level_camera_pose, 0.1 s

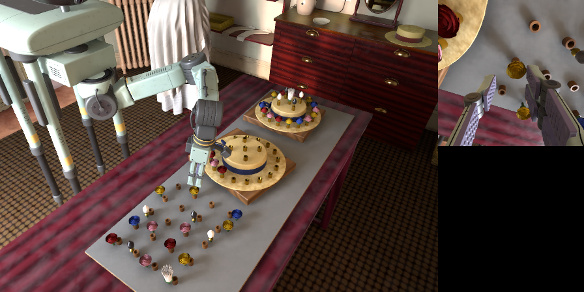R -62 724 745, -16 99 4, -20 0 -98, 39. Base. Camera 1639, 1 63 78, 100 -1 0
R485681436484599504480500402039 B500500500

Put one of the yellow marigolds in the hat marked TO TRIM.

R482683435484599503481500402039
